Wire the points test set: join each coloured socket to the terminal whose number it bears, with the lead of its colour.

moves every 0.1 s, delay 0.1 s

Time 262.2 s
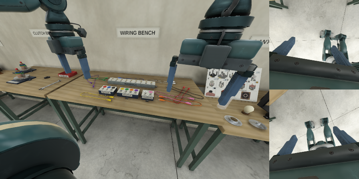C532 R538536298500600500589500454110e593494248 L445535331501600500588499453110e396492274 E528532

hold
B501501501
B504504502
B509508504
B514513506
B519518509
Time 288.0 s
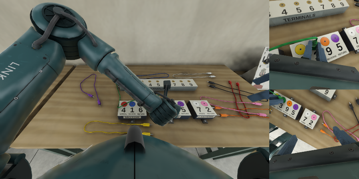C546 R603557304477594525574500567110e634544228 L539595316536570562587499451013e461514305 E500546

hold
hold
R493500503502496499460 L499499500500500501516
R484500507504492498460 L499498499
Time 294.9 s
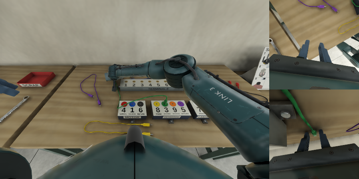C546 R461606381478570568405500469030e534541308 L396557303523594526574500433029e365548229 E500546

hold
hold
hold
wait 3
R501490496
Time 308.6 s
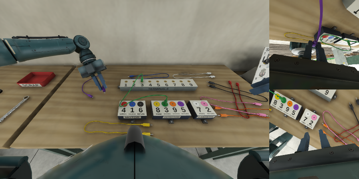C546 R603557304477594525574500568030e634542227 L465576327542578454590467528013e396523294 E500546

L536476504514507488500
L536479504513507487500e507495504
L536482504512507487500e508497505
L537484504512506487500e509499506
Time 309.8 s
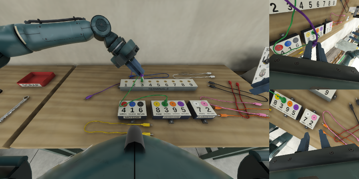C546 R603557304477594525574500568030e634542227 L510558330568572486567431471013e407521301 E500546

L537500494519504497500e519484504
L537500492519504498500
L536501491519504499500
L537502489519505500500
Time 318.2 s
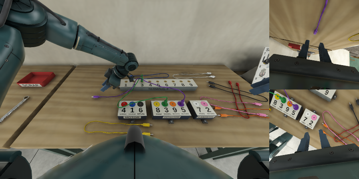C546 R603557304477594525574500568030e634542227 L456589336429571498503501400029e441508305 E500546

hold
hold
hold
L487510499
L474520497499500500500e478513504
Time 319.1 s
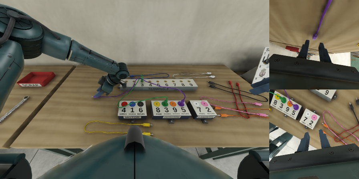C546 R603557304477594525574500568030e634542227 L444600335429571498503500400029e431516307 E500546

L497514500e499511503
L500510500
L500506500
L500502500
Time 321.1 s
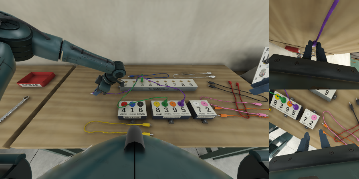C546 R603557304477594525574500568030e634542227 L445592335436576501504505400013e423512304 E500546

L529456501509498484500e488472484
L535460501509497483500e493478487
L539463502509497483500e496482490
L543467502510497485500e505484493
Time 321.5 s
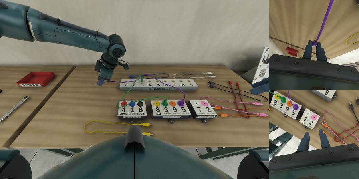C546 R603557304477594525574500568030e634542227 L460574336455589510511517402013e420503299 E500546

L547469503512497487500e513485495
L547474503514498488500e515487496
L545478503514499487500e512488496
L540483504514499486500
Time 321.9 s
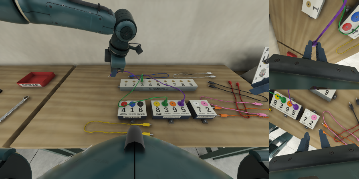C546 R603557304477594525574500568030e634542227 L476564337469592524518530406013e424498297 E500546

L536486504513500484500
L532489504511500483500
L530491505509501482500
L530493506507501482500e495502500
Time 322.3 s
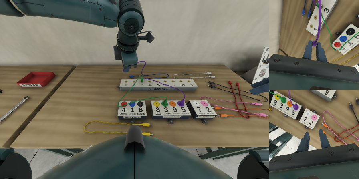C546 R603557304477594525574500568030e634542227 L493558338494591541528541413013e425496296 E500546

L531495506505501481500e496504502
L533496506503501480500e497508504
L534498508502501480500
L536501512500501480500
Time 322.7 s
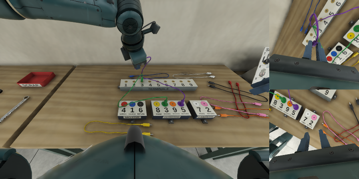C546 R603557304477594525574500568030e634542227 L507556341519587545538536415013e424499298 E500546

L539504517499501480500
L541509522498500481500
L542514526496500481500e517527516
L540523528494499483500
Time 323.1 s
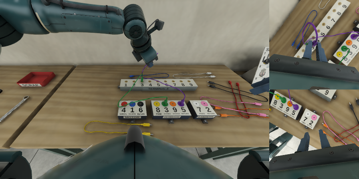C546 R603557304477594525574500568030e634542227 L524559350543580542546521414013e429509304 E500546

L536531528494499486500
L529541524494499488500
L521546518495499489500
L512542510497499491500e505531506
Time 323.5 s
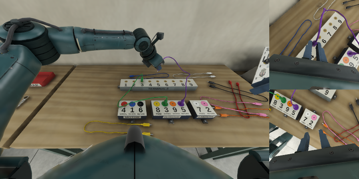C546 R603557304477594525574500568030e634542227 L536574360557574536550504414013e437525310 E500546

L505531504499499494500e501520503
L501517501500500497500e499509501
L500507500e498504500
hold
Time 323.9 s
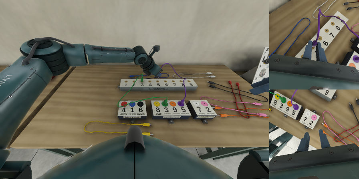C546 R603557304477594525574500568030e634542227 L538582361561571536551500414013e437531311 E500546

hold
L501508500
L503515501
L502516500
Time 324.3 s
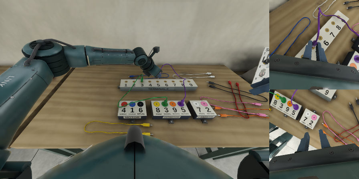C546 R603557304477594525574500568030e634542227 L538586361561571536551500414013e438533311 E500546

L501510500
hold
L500502500
hold
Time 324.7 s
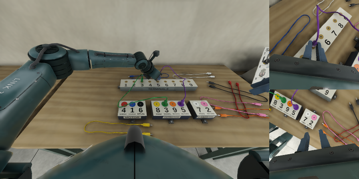C546 R603557304477594525574500568030e634542227 L539588361561571536551500414013e438534311 E500546

hold
hold
L499502501
L499504501
L500506500
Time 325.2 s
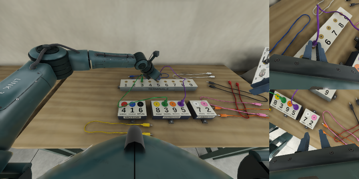C546 R603557304477594525574500568030e634542227 L538589361561571536551500414013e438535311 E500546

L500508500
L500509500
L500508500
L500506500
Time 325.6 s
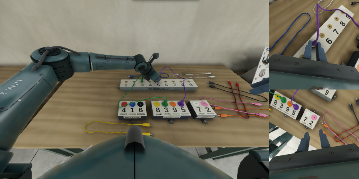C546 R603557304477594525574500568030e634542227 L538592361561571536551500414013e438536311 E500546

hold
hold
L501508500
L501511500
L501514500
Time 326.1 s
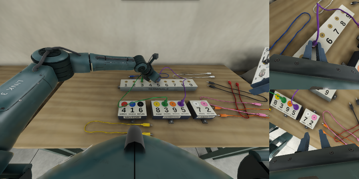C546 R603557304477594525574500568030e634542227 L538592362561570536551500414013e438537312 E500546

L500516500
L500516500
hold
hold
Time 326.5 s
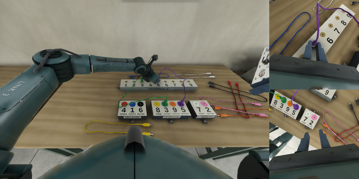C546 R603557304477594525574500568030e634542227 L538593362562569537551500414013e438538312 E500546

L501505500e504497500
Re500501501 L501500500e503494500
L501498500
hold
hold
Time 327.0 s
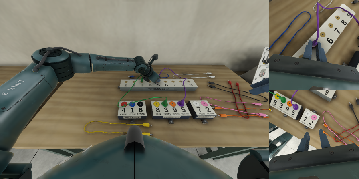C546 R603557304477594525574500568030e634543227 L538593361561571536551500414013e439536311 E500546

hold
L500498500500500500516
hold
hold
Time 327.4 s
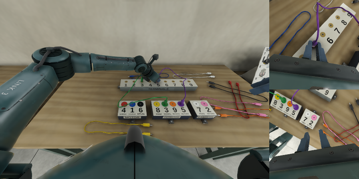C546 R603557304477594525574500568030e634543227 L539592361561571536551500414021e439536311 E500546

hold
L499500500
L495491497
L488481493
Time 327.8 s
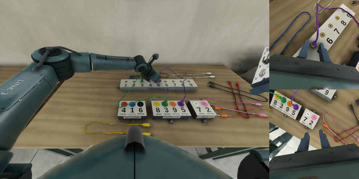C546 R603557304477594525574500568030e634543227 L538592361561571536551500414029e438535311 E500546

L477471489499499501500
L468466485498498502500e469473493
L462465483497497503500e464471489
L459469481496497503500e462475486
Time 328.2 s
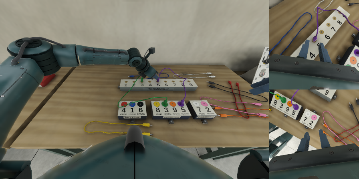C546 R603557304477594525574500568030e634543227 L528580356559573536553499415029e425525308 E500546

L456473481496497503500e462480484
L454476480496497504500e460483481
L452479479497497504500e460486478
L451481479497497504500e460488475
